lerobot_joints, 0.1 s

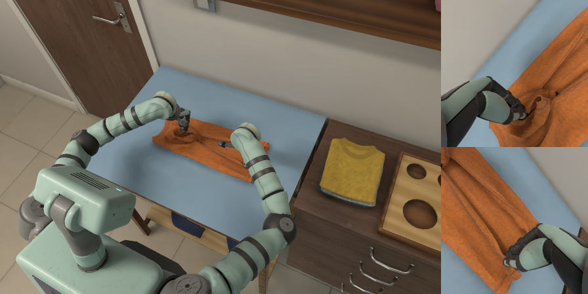R joints 77 39 -48 79 95 -111 81, 607 -127 38, -38 -2 -93, 92 5 -38, 0, tips 13 32 105, 18 41 105, 3 42 105. L joints 77 41 -45 82 86 -109 86, 635 142 64, -22 -1 -97, -97 -6 22, 0, tips 14 -32 105, 18 -41 105, 3 -38 106. Torso joints 160. Base. Camera 46 -434 1125, 45 33 -83, 46 -88 -10
{"right_j1.pos": 77.4, "right_j2.pos": 39.2, "right_j3.pos": -47.8, "right_j4.pos": 79.5, "right_j5.pos": 95.3, "right_j6.pos": -110.7, "right_j7.pos": 81.0, "right_grip.pos": 0, "right_thumb_x.pos": 12.8, "right_thumb_y.pos": 32.4, "right_thumb_z.pos": 105.1, "right_index_x.pos": 17.8, "right_index_y.pos": 41.3, "right_index_z.pos": 105.2, "right_middle_x.pos": 3.4, "right_middle_y.pos": 42.1, "right_middle_z.pos": 105.1, "left_j1.pos": 77.2, "left_j2.pos": 40.8, "left_j3.pos": -44.9, "left_j4.pos": 82.3, "left_j5.pos": 86.4, "left_j6.pos": -108.8, "left_j7.pos": 85.6, "left_grip.pos": 0, "left_thumb_x.pos": 13.6, "left_thumb_y.pos": -32.1, "left_thumb_z.pos": 105.1, "left_index_x.pos": 18.0, "left_index_y.pos": -41.4, "left_index_z.pos": 105.3, "left_middle_x.pos": 3.4, "left_middle_y.pos": -37.8, "left_middle_z.pos": 105.6, "t1.pos": 159.8, "forward.pos": 0.0, "left.pos": 0.0, "turn_left.pos": 0.0}

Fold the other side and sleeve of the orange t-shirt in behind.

{"right_j1.pos": 77.8, "right_j2.pos": 38.6, "right_j3.pos": -48.0, "right_j4.pos": 78.2, "right_j5.pos": 95.4, "right_j6.pos": -110.9, "right_j7.pos": 80.6, "right_grip.pos": 0, "right_thumb_x.pos": 17.8, "right_thumb_y.pos": 70.3, "right_thumb_z.pos": 82.4, "right_index_x.pos": 14.6, "right_index_y.pos": 17.0, "right_index_z.pos": 90.4, "right_middle_x.pos": 4.1, "right_middle_y.pos": 29.7, "right_middle_z.pos": 97.5, "left_j1.pos": 78.3, "left_j2.pos": 39.3, "left_j3.pos": -44.9, "left_j4.pos": 77.7, "left_j5.pos": 88.5, "left_j6.pos": -109.3, "left_j7.pos": 83.4, "left_grip.pos": 0, "left_thumb_x.pos": 17.7, "left_thumb_y.pos": -69.9, "left_thumb_z.pos": 82.6, "left_index_x.pos": 14.6, "left_index_y.pos": -16.3, "left_index_z.pos": 90.3, "left_middle_x.pos": 4.9, "left_middle_y.pos": -25.0, "left_middle_z.pos": 97.3, "t1.pos": 159.7, "forward.pos": 0.0, "left.pos": 0.0, "turn_left.pos": 0.0}
